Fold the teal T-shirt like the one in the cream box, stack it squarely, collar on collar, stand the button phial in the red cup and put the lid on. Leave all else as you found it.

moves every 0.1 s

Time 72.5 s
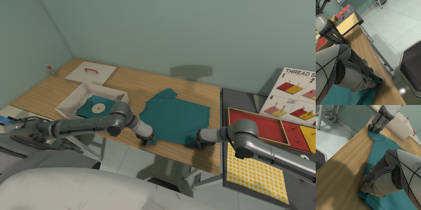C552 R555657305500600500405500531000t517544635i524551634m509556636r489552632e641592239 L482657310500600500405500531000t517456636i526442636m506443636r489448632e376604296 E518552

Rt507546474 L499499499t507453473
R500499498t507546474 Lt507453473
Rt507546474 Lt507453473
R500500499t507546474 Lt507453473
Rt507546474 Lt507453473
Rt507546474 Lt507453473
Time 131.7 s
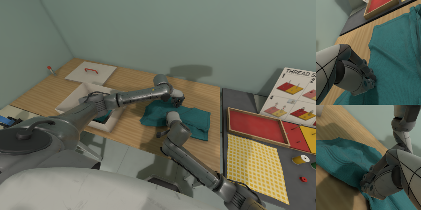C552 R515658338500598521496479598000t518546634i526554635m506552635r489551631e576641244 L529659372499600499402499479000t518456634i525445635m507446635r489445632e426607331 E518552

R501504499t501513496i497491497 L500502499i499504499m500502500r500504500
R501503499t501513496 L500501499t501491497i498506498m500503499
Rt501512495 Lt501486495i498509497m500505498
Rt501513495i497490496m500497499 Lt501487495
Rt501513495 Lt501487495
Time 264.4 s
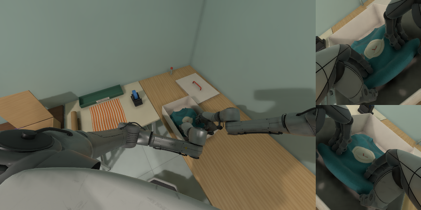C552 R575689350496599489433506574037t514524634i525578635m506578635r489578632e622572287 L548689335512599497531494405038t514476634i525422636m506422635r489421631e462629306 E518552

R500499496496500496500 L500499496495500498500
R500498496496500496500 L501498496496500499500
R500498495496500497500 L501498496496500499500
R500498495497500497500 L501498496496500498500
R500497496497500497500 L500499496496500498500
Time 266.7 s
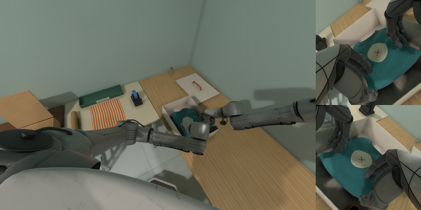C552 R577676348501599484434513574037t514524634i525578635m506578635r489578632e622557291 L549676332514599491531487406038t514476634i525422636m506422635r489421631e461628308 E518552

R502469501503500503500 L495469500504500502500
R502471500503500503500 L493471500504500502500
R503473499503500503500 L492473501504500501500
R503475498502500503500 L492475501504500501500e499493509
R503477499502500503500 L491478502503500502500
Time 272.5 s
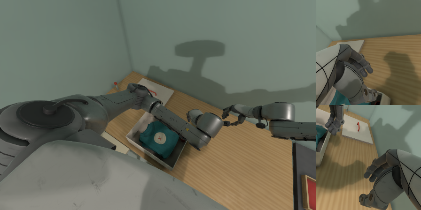C554 R601653332491599495447500585037t514524634i525578635m506578635r489578632e639541256 L550654327511599498520496402038t514476634i525422636m506422635r489421631e471607339 E528554

L470501506496494500500e477492512
L467502507496493500500e473495510
L465503507495492501500e470498507
L464504508495491501500e467500504
L463505509494491500500e464502501
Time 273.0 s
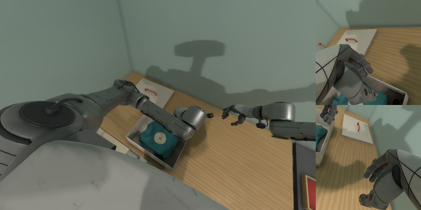C554 R601653332491599495447500585037t514524634i525578635m506578635r489578632e639541256 L533655331512599491534488407038t514476634i525422636m506422635r489421631e456605343 E528554

L463506509494491500500e463502500
L463507509494490501500e464501498
L465508510494490501500e465500497
L466510511494490500500e465499496
L466516512495491499500e464498495
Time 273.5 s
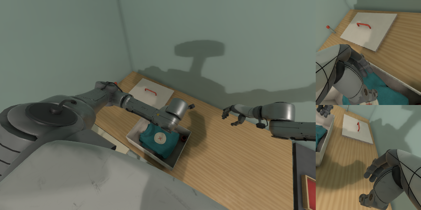C554 R601653332491599495447500585037t514524634i525578635m506578635r489578632e639541256 L514660337514597482550477416038t514476634i525422636m506422635r489421631e436606342 E528554

L466521512495492499500e464498493
L468526511495492498500e466499491
L471528511496492498500e471500490
L477528508496493498500e479501491
L483527505496493499500
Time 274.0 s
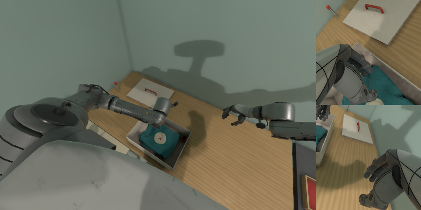C554 R601653332491599495447500585037t514524634i525578635m506578635r489578632e639541256 L501673342520595477559469425038t514476634i525422636m506422635r489421631e419606337 E528554

L490524503497495499500
L495521501
L497519500500499499500
L497517499500499499500
L498513500
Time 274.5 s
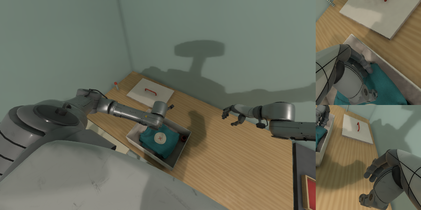C554 R601653332491599495447500585037t514524634i525578635m506578635r489578632e639541256 L498685343522594474562466430038t514476634i525422636m506422635r489421631e416609333 E528554

L499509499
L499507499
L499506499
L500505499
L500503499
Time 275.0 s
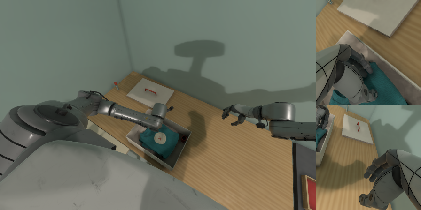C554 R601653332491599494447500585037t514524634i525578635m506578635r489578632e639541256 L498690343522594474562466430038t514476634i525422636m506422635r489421631e417611331 E528554

L500502499
hold
hold
L499500499
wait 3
L498500499
L496500498m500499500
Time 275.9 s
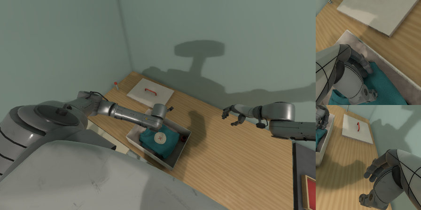C554 R601653332491599495447500585037t514524634i525578635m506578635r489578632e639541256 L497690343523594475562466430038t514476634i525423635m506423635r489421631e417611331 E528554

L495500498i500499500e498496502
L495499498
L494499498
L494500498
L495500499
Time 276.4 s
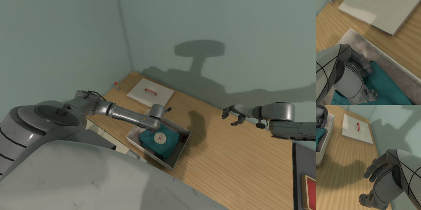C554 R601653332491599494447500585037t514524634i525578635m506578635r489578632e639541256 L495690342523594475562466430038t514476634i525422635m506422635r489421631e414610331 E528554

L496499499
L497499498
hold
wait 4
L500500499
L501500499
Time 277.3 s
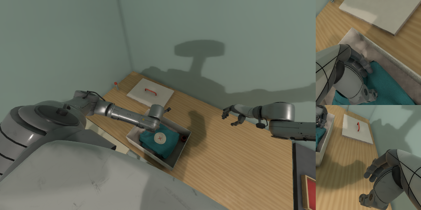C554 R601653332491599494447500585037t514524634i525578635m506578635r489578632e639541256 L494691342523594475562466430038t514476634i525422635m506422635r489421631e414610331 E528554

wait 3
L499499499m500501500
Li500501500
L499498499
L499498499
L498497499
L498495499i500499500m500499500
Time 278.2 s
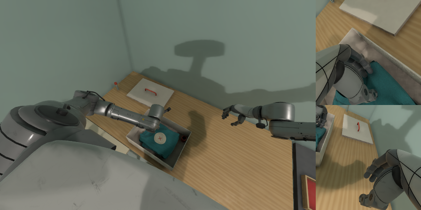C554 R601653332491599494447500585037t514524634i525578635m506578635r489578632e639541256 L494690342523594475562466430037t514476634i525423635m506423635r489421631e413610331 E528554

L498494499
L499493499
L499490499501499501500
L499487500
L500483500502499502500
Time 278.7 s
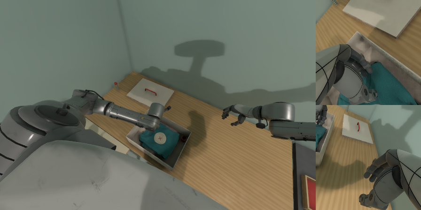C554 R601653332491599494447500585037t514524634i525578635m506578635r489578632e639541256 L493685342522594476563467430038t514476634i525422635m506422635r489421631e413609331 E528554

L500479500502500502500
L500477500502500502500e504492509
L499476501503499503500e504491510
L496476504504498503500
L493475508504497504500
